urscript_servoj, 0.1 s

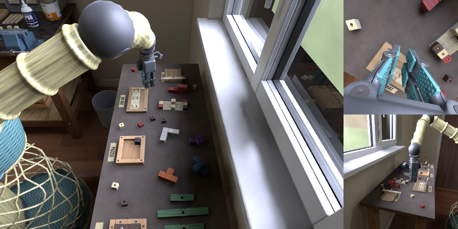R joints 120 17 47 96 -59 -57 65, 759 -7 80, 0 1 -100, -11 -99 -1, 16. Torso joints 554. Base. Camera 400 -803 779, 36 58 -73, 86 -52 1
servoj([2.0987, 0.2941, 0.8119, 1.6811, -1.0330, -0.9977, 1.1361])
rq_move(219)
set_torso([0.554])
set_base([0.000, 0.000, 0.0000])

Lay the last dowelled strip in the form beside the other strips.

servoj([2.0598, 0.2865, 0.8475, 1.6152, -1.0518, -1.0386, 0.9635])
rq_move(212)
set_base([0.000, 0.000, -0.0001])
